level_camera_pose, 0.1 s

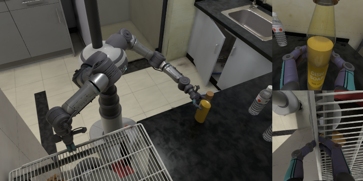R -234 706 349, 3 100 -7, 40 -8 -91, 0, tips 0 -7 96, 8 5 97, -8 5 97. L 352 820 633, 48 5 -87, -87 -1 -49, 39, tips 0 27 96, 8 -23 97, -8 -23 97. Camera 1716, 0 74 67, 100 -1 0
R442677337503600493540492409000t500500500i500500500m500500500 L588705408548505413413499451039t500500500i500500500m500500500

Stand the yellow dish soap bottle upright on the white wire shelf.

R441676337503600493540492409000t500510495i500493496m500493496 L588696408548505413413499451024t500479494i500518495m500519495
